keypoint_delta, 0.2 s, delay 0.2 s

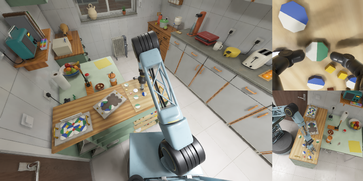R 69 875 741, 0 100 1, 6 -1 100, 53, tips 0 -39 162, 30 122 159, 0 37 164, -30 125 157. Base. Camera 908, 0 79 62, 100 0 0

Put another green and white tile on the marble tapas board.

R501510501499501504499501495t500500500i500503498m500500500r500500500 B500500500
